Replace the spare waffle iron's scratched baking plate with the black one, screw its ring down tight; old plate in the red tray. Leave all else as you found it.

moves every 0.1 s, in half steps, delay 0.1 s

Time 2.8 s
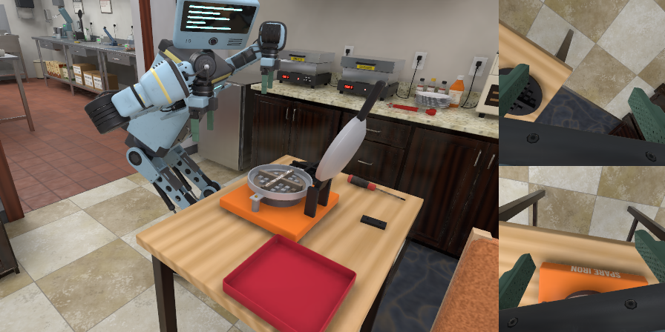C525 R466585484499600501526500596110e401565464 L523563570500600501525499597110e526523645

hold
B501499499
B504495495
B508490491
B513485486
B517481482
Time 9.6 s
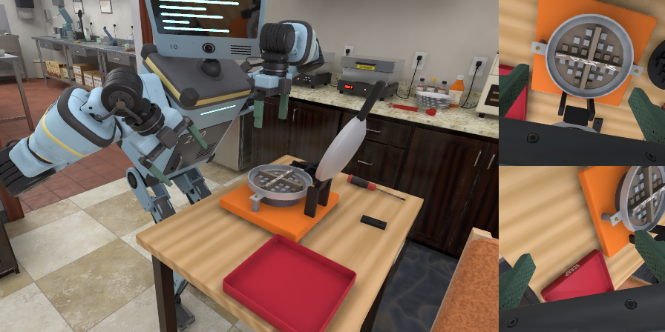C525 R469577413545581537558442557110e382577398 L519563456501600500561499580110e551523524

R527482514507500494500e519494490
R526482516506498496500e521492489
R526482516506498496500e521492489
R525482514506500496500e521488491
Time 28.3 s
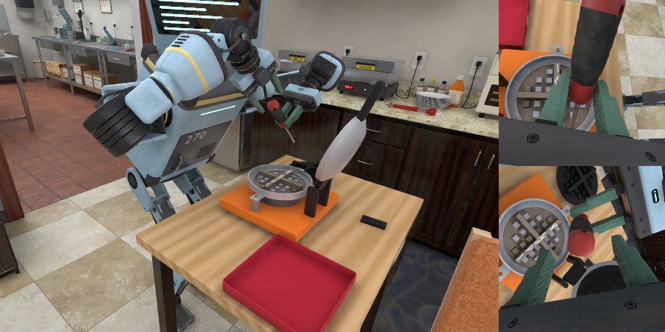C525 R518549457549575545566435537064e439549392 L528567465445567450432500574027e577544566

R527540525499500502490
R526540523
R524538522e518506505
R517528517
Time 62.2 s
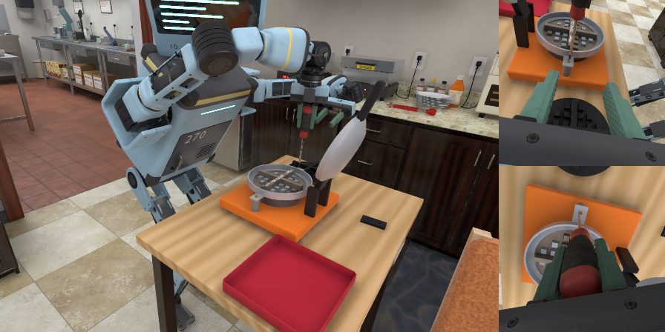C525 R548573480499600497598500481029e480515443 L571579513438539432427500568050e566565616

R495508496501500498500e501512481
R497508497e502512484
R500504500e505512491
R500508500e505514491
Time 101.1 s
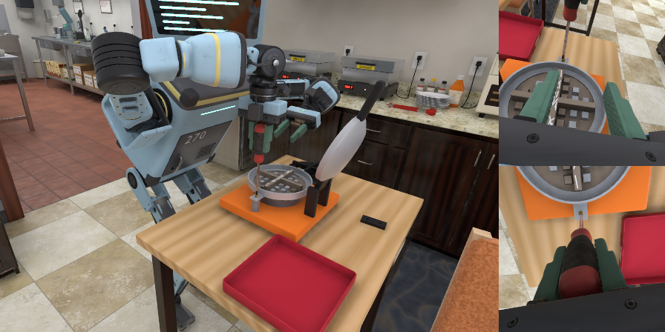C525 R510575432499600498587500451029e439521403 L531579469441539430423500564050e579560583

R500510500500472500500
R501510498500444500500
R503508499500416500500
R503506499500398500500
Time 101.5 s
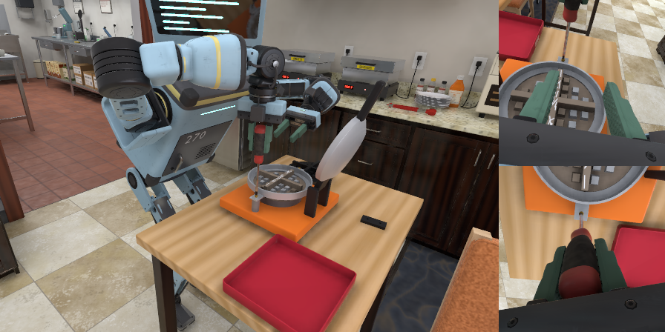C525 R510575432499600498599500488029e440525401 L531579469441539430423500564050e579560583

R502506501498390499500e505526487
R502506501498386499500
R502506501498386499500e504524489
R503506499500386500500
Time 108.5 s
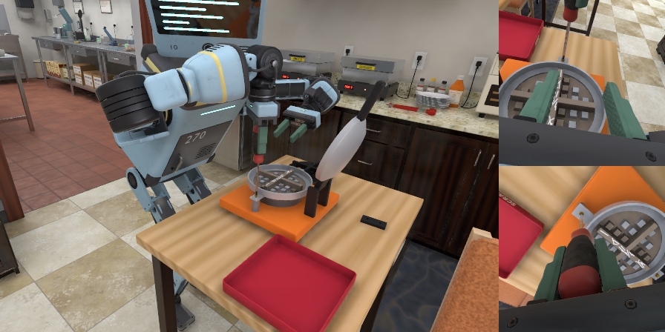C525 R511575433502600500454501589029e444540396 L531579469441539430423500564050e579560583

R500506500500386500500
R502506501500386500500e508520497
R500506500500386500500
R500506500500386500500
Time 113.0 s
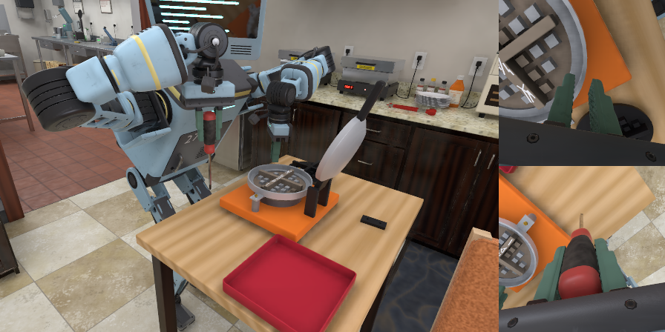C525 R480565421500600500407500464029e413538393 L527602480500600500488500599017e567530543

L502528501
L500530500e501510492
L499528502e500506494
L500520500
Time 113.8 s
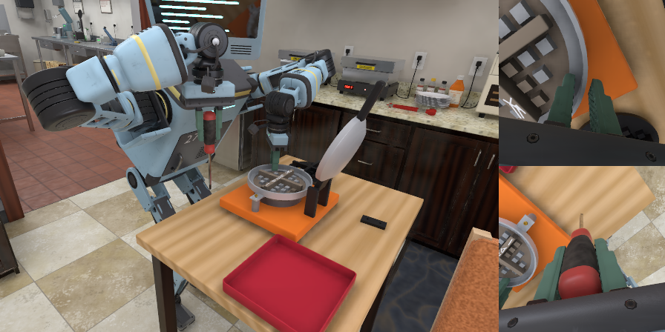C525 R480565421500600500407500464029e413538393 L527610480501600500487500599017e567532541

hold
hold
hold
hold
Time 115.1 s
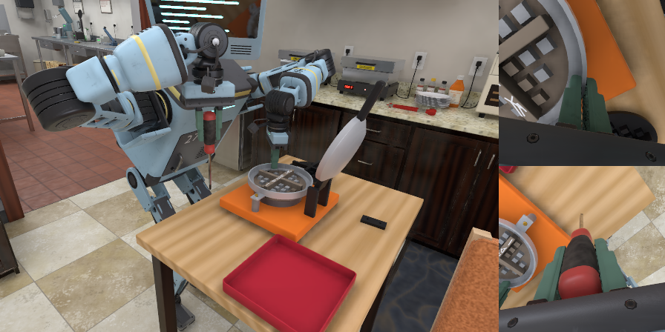C525 R480565421500600500407500464029e413538393 L527608480500600501487499599004e567532542

L500494500
hold
hold
hold
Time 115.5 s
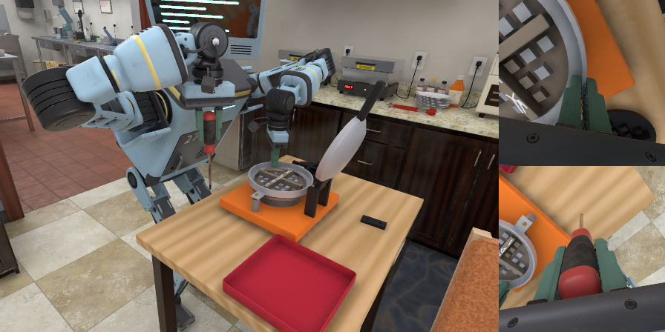C525 R480565421500600500407500464029e413538393 L527608480500600501487500599004e567531542

hold
L500488500
L500476500
L499458502
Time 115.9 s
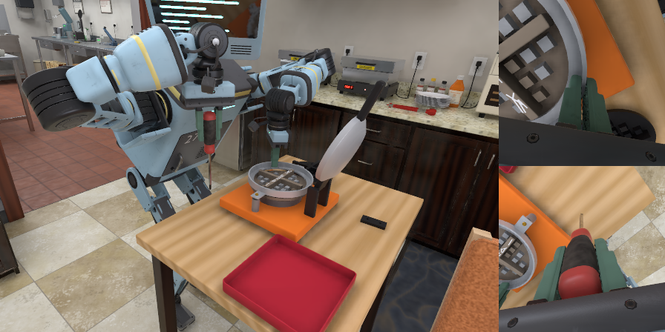C525 R480565421500600500407500464029e413538393 L527606480500600501487500599004e567530542

L498446506500494500500
L500458517498484499500
L499482530498472499500
L500496539499464502500e513508533
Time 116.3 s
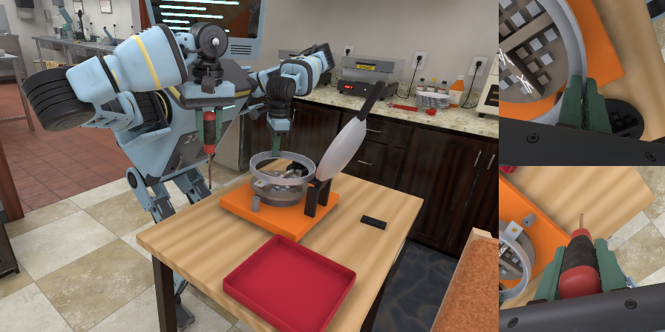C525 R480565421500600500407500464029e413538393 L527598482501600500481500598004e566527546

L501502543499458502500
L503504542500456500500e512506535
L504502540500456500500e515514534
L505504536500456500500e513512533
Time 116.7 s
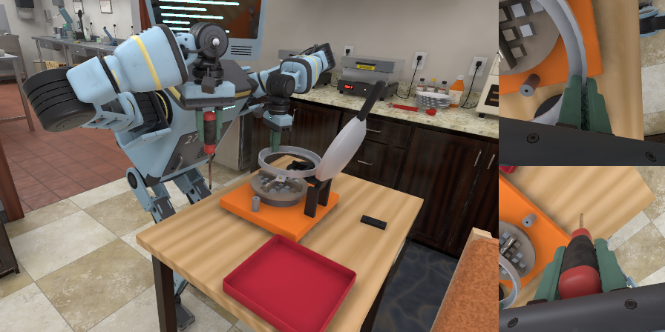C525 R480565421500600500407500464029e413538393 L527598492500600500449500586004e570529555

L507504533500454500500
L509502531498454499500
L512504530498456499500e512518535
L513504527500456500500e513522528
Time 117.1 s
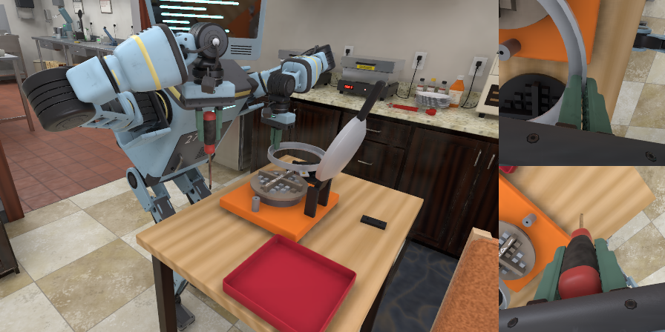C525 R480565421500600500407500464029e413538393 L529598498500600500425500566004e571529561

L517504524500456500500
L521502523499456497500
L523502524501456498500
L526502521500456500500
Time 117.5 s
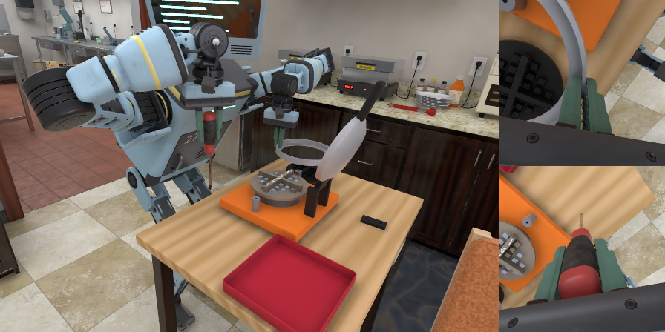C525 R480565421500600500407500464029e413538393 L533600505500600500406500533004e573532570

L529504520500456500500e507522533
L530506518501458498500e509526531
L528512517501462498500e504516527
L524530511499472497500
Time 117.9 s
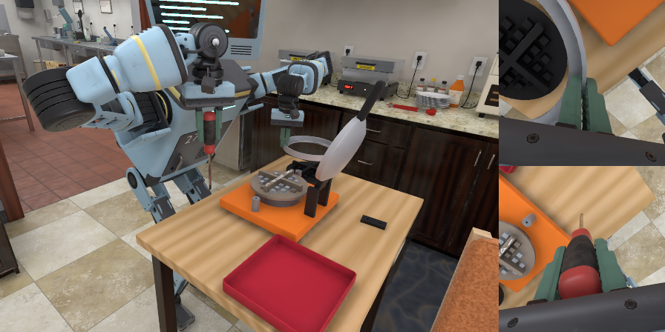C525 R480565421500600500407500464029e413538393 L538601509500600500400500505004e575536576

L514550508499484497500
L507562505500492500500
L502562501
L501548498
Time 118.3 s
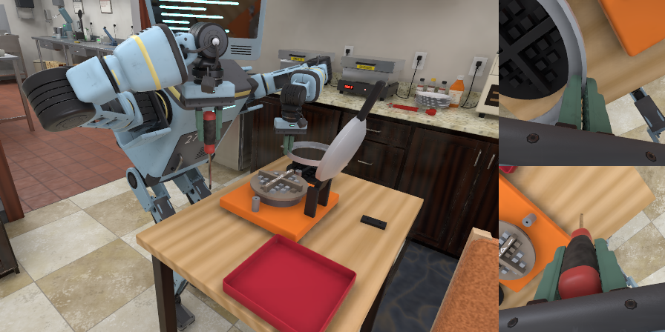C525 R480565421500600500407500464029e413538393 L542612511500600500401500489004e577543577

L500530500
L500512500
hold
hold
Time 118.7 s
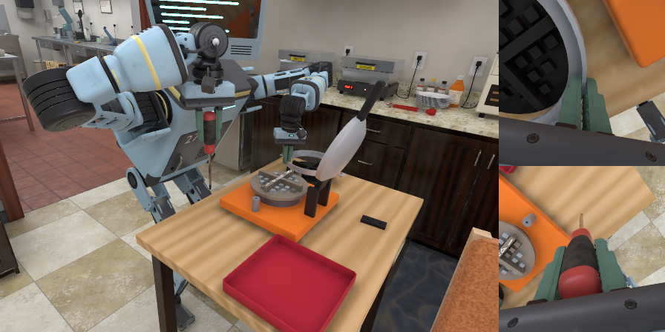C525 R480565421500600500407500464029e413538393 L542618511500600500401500489004e577545577

L498506499501500498500
L494514498e501498487
L496522499e502502490
L501524498
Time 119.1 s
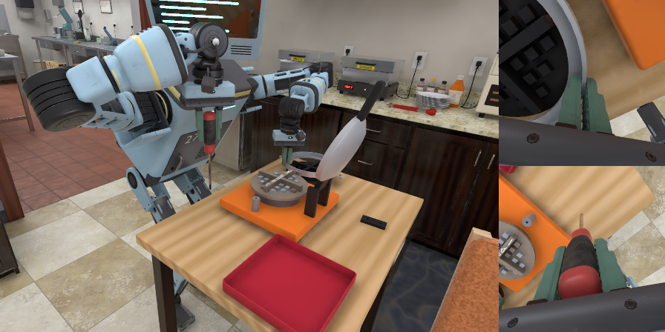C525 R480565421500600500407500464029e413538393 L541620510501600500401501489004e578546575

L500522500
L500516500
hold
hold
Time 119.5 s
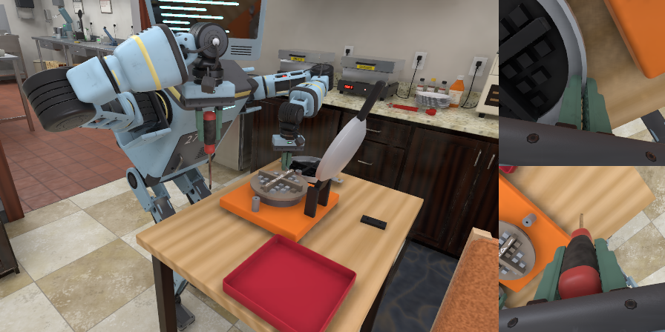C525 R480565421500600500407500464029e413538393 L541625510500600500401500489004e578548574

hold
L502498501
L503500503
hold
hold
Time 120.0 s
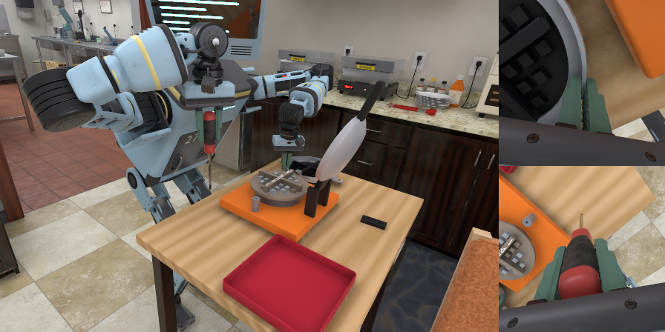C525 R480565421500600500407500464029e413538393 L542625511501600500401501489004e578548575

L500498500
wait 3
L502500501500500500512
hold
L500498500
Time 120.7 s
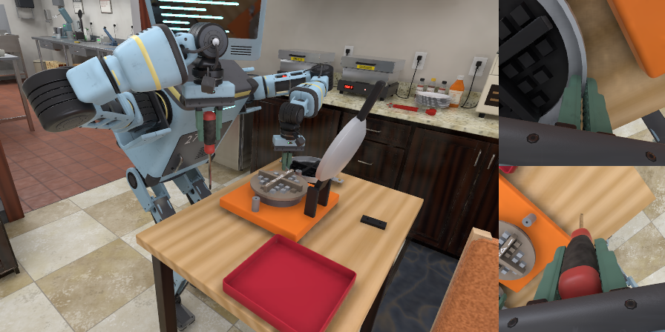C525 R480565421500600500407500464029e413538393 L542625511500600500401500489012e578548575

hold
L500494500
L500484500
L500468500
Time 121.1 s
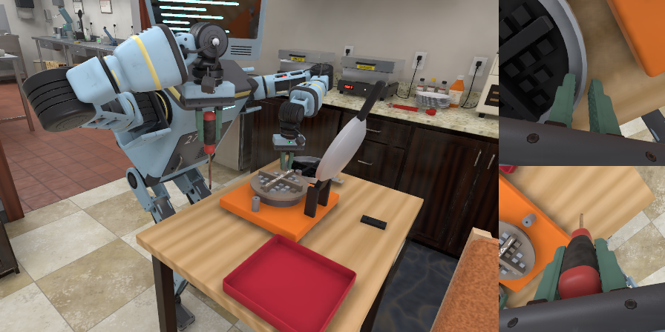C525 R480565421500600500407500464029e413538393 L542624511501600500401501489016e578548575

L500452500
L500434500e489460513
L500416500
L497410492500506500503
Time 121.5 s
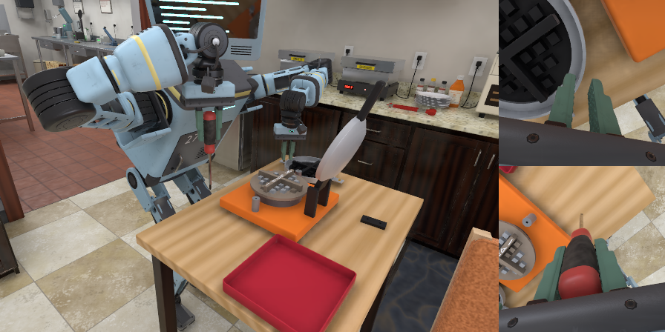C525 R480565421500600500407500464029e413538393 L542612511501600500401501489016e577542577

L495416479500516500500
L493438463502530501506
L490470449502542501500
L487492439500550500505e497492435
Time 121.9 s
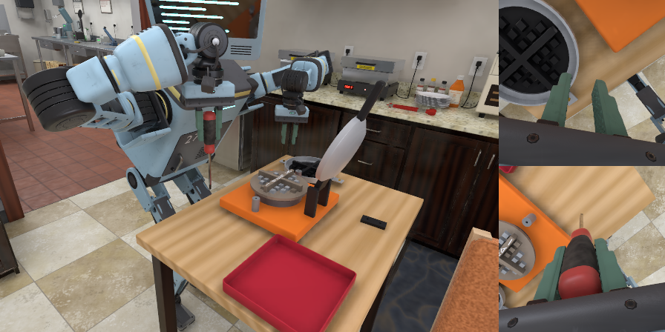C525 R480565421500600500407500464029e413538393 L540595503500600500401500510025e574534572

L486498435500552500500e496496432
L486498435500554500506e494502431
L486498435498554499500e492506433
L485498434498554499505e489506434
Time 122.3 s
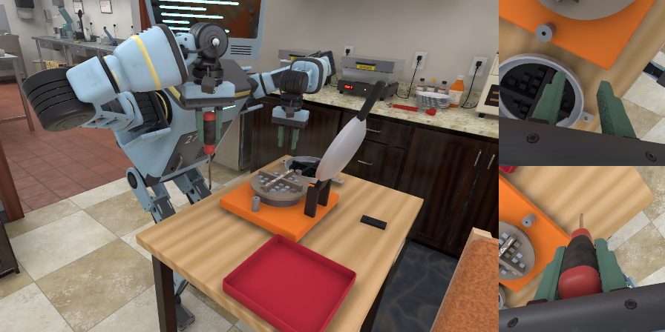C525 R480565421500600500407500464029e413538393 L537595489500600500413500549036e573534556

L485498434498554499500
L486498435500554500505
L486496435500554500500
L487498433500554500506
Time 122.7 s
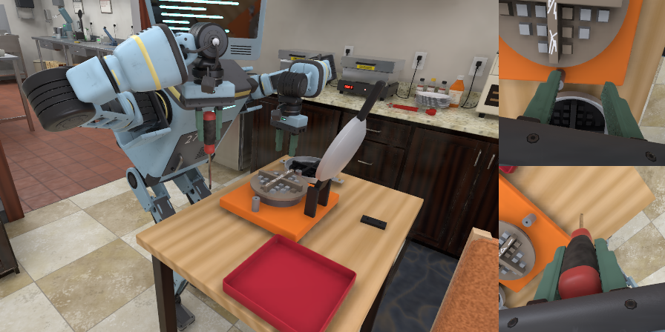C525 R480565421500600500407500464029e413538393 L534594474500600500440500580046e570537542

L486498435498554499500
L487498439498550499504
L489496444500546500500e475502454
L489506455500538500500e478504462
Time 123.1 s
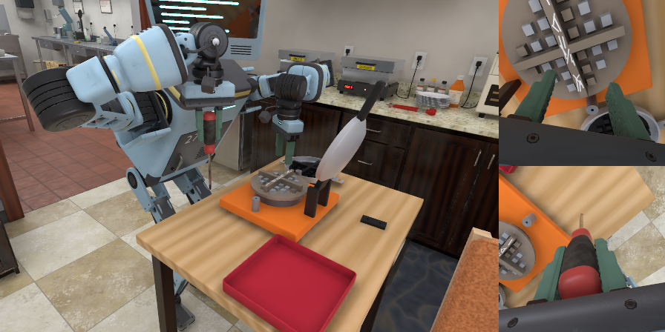C525 R480565421500600500407500464029e413538393 L532594461500600501474499597056e564539530

L493524467498526499500
L496534481498514499500
L500530494500506500500
L500520500
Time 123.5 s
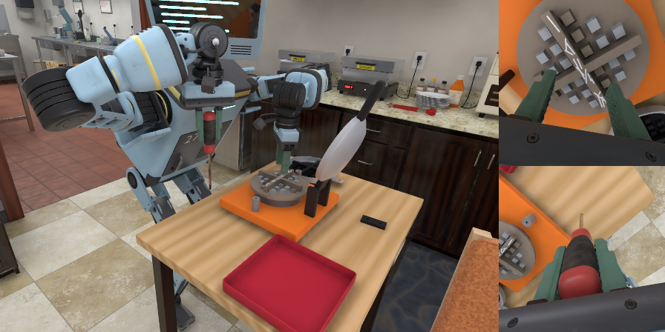C525 R480565421500600500407500464029e413538393 L531599456500600501487499599056e563543525

hold
hold
hold
L500508500
L497516501497500501500
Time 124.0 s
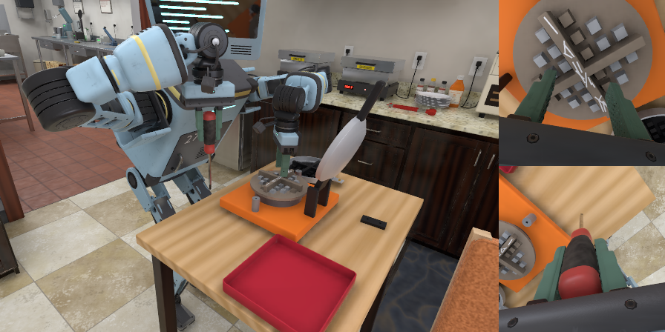C525 R480565421500600500407500464029e413538393 L531600456500600501487499599056e563543525

L497526501
L497530501500500500497
L498528499
L500520500
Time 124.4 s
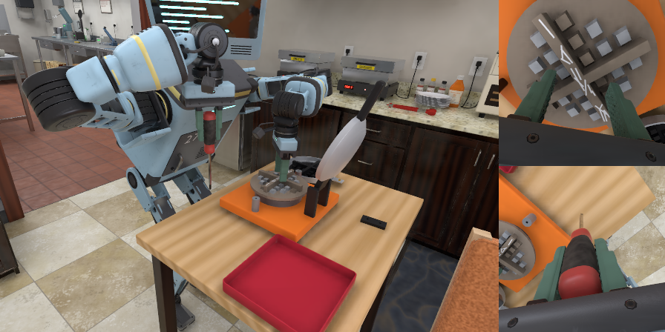C525 R480565421500600500407500464029e413538393 L530605456500600500487500599053e564546525

L500512500
hold
hold
L500498500500500500460
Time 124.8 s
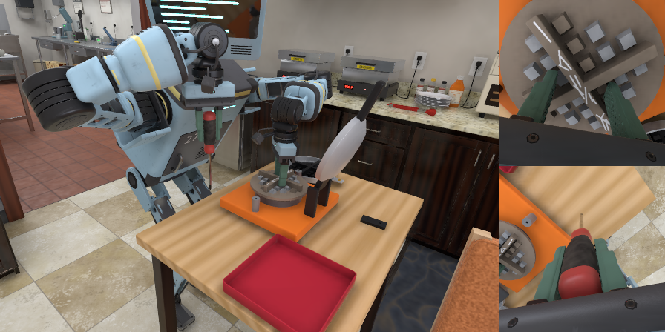C525 R480565421500600500407500464029e413538393 L530608456500600500487500599053e564547525

L500498500500500500460
L500500500500500500460
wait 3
L500500500500500500460
L500500500500500500490
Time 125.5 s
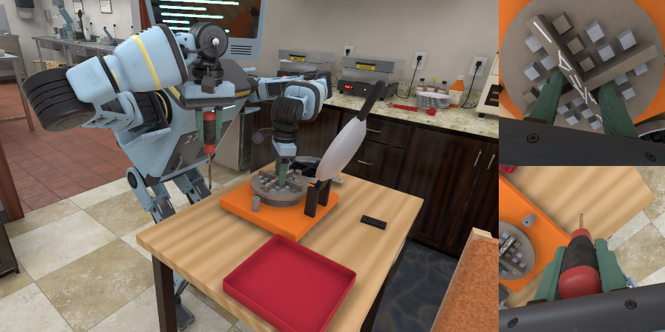C525 R480565421500600500407500464029e413538393 L530608456500600500487500599037e564547525

L500500500500500500490
L500500500500500500490
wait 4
L500490500
L500480500
L500462500
L499452502
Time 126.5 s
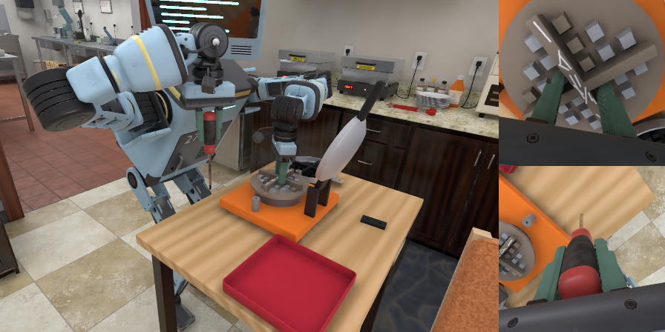C525 R480565421500600500407500464029e413538393 L530607456500600500487500599037e564547525

L500452500
L500464500
L498480499
L500492500
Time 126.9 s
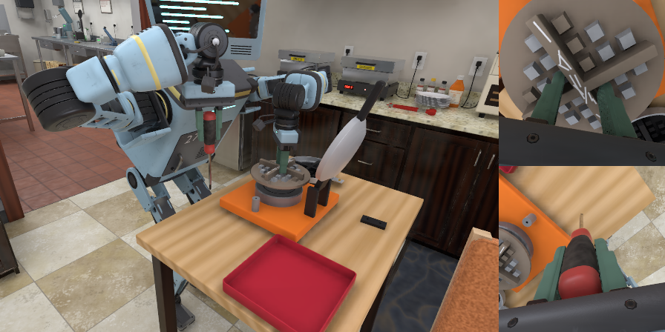C525 R480565421500600500407500464029e413538393 L530598456500600500487500599037e563543526

hold
hold
B500499499
B500496495
B499491490
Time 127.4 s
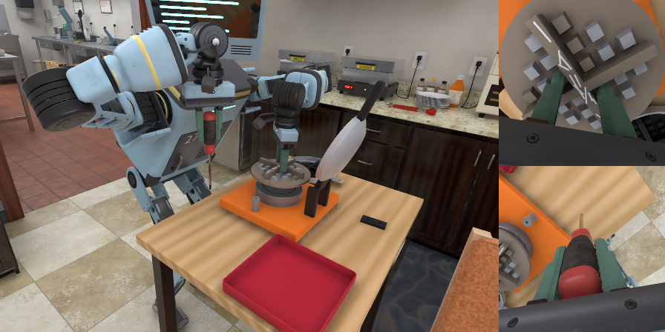C525 R479565421500600500407500464029e411538392 L530598456500600500488500599037e562543524

B499486486
B498482481
B498478476
B497474472
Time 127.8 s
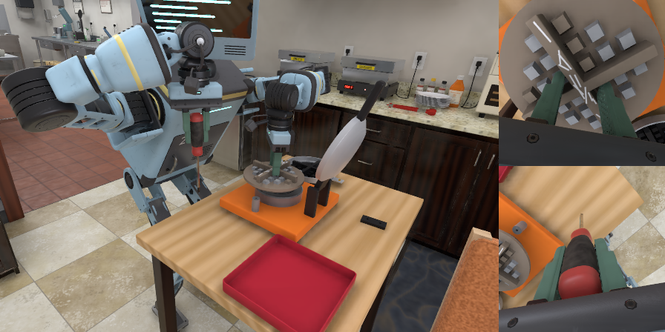C525 R471565416500600500405500468029e403538390 L523598448500600500491500600037e559543516

B497471469
B496468466
B496466464
B496465462
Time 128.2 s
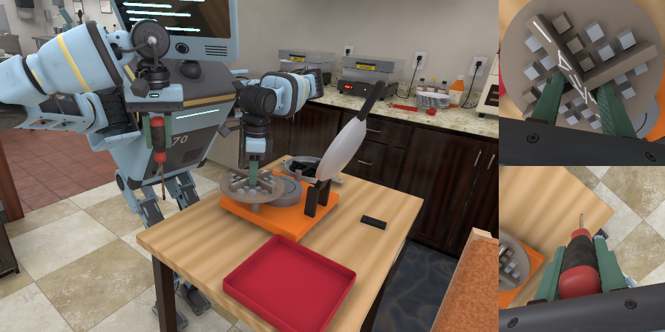C525 R448565403500600500402500479029e374538384 L503598430500600500502500600037e544543491

B496464460
B496463460
B496463461
B496464461
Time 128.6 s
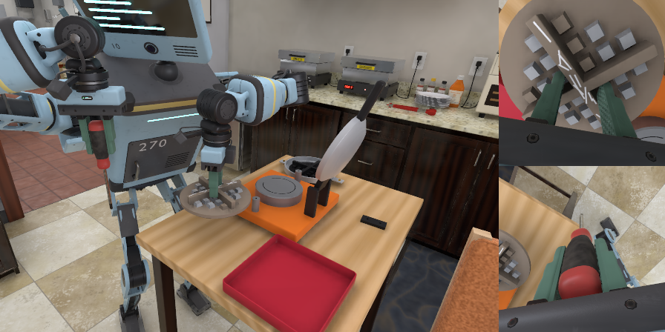C525 R421565392500600500400500491029e345538382 L479598412500600500514500599037e526543468

B496466462
B496468465
B496470468
B497473471
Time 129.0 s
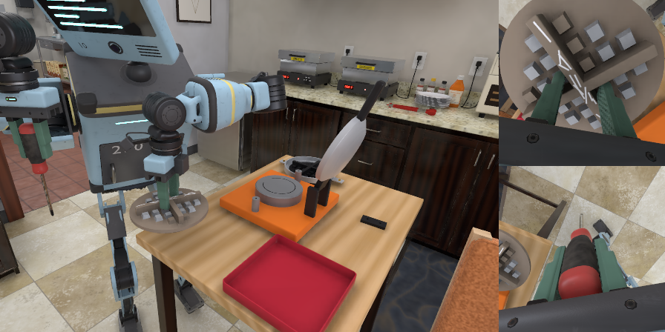C525 R394565385500600500400500502029e319538384 L454598398500600500525500597037e508543449

B498476474
B498480478
B498485483
B499489488
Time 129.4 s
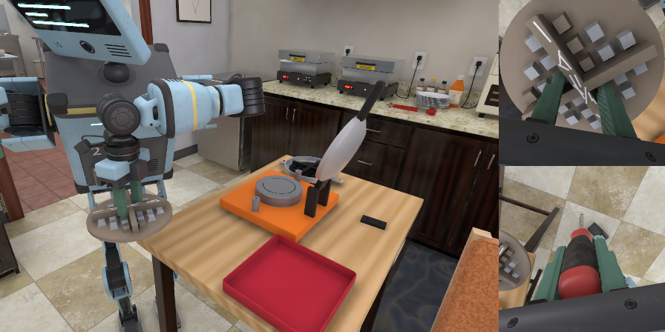C525 R378565382500600500400500509029e305538386 L438598391500600500532500595037e498543440

B500493493
L502496501499500502500
hold
hold
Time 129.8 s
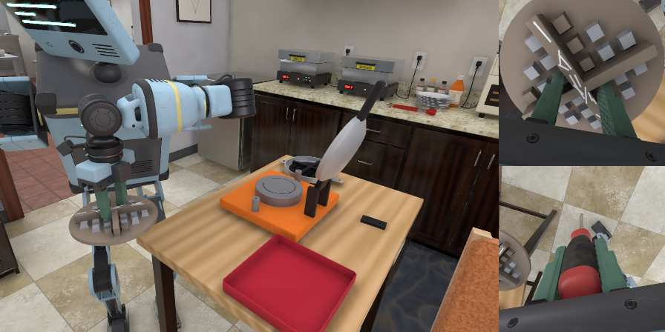C525 R372565381500600500401500511029e299538387 L433598389499600500534500594037e494543436

hold
hold
hold
hold
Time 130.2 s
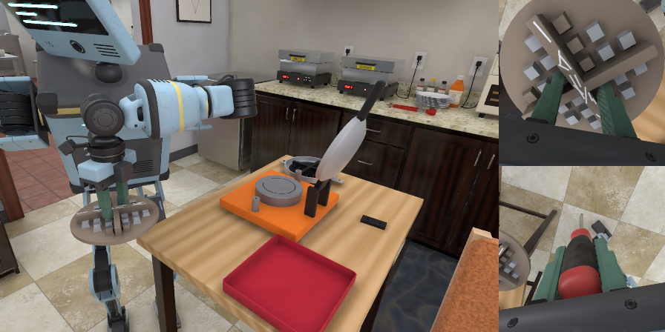C525 R372565381500600500401500511029e299538387 L433598389499600500534500594037e494543436

L509496499
L522498498
L543502493500498500500
L562504489500496500500
